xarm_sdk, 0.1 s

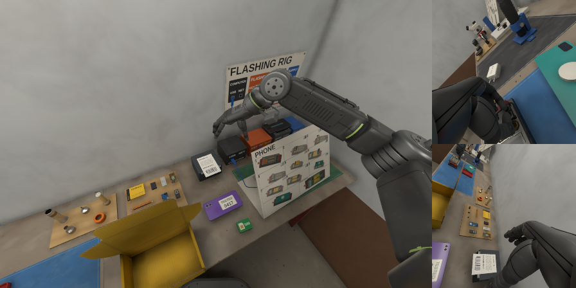R 508 -56 1096, 0 0 -100, 17 99 0, 81, tips 13 -10 103, 18 89 104, 3 90 105, -11 90 102, -24 88 86. L -24 765 794, 0 0 -100, 44 -90 0, 2, tips 14 -28 91, 15 -47 92, 6 -37 63, -9 -34 56, -18 -33 50. Base. Camera 132 0 1456, 69 -1 -72, -2 -100 0
right.set_servo_cartesian([508.1, -56.1, 1095.5, -179.9, 0.1, 170.2])
right.set_gripper_position(850)
right.move_thumb(12.5, -10.4, 103.3)
right.move_index(17.7, 89.1, 104.2)
right.move_middle(3.3, 89.7, 105.3)
right.move_ring(-10.5, 90.0, 102.2)
right.move_little(-23.6, 87.9, 85.7)
left.set_servo_cartesian([-24.2, 764.6, 793.8, -179.9, -0.3, 26.2])
left.set_gripper_position(17)
left.move_thumb(14.3, -27.5, 90.6)
left.move_index(15.5, -46.6, 91.8)
left.move_middle(5.7, -36.9, 62.5)
left.move_ring(-8.7, -33.6, 55.6)
left.move_little(-17.7, -32.6, 50.2)
base.move(0.0, 0.0, 0.0)

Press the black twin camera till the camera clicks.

right.move_thumb(12.5, -10.3, 103.3)
right.move_index(17.8, 89.0, 104.3)
right.move_middle(3.3, 89.6, 105.3)
right.move_ring(-10.6, 89.9, 102.2)
right.move_little(-23.7, 87.8, 85.8)
left.set_servo_cartesian([-23.4, 764.4, 789.9, -179.9, -0.3, 26.2])
left.set_gripper_position(0)
left.move_thumb(14.3, -31.5, 90.6)
left.move_index(15.5, -42.1, 91.8)
left.move_middle(5.7, -36.9, 62.6)
left.move_ring(-8.8, -33.6, 55.4)
left.move_little(-17.3, -32.5, 50.3)
base.move(0.0, 0.1, 0.0)
